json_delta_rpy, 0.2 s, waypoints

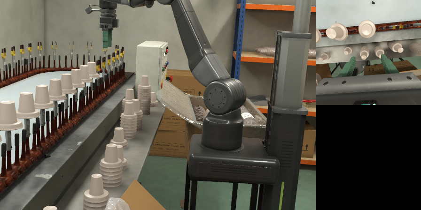R 564 -360 284, 0 0 -100, 0 -100 0, 66. Base. Camera 156 1491 454, 9 -97 -22, -99 -10 5

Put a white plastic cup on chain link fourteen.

{"done": true}
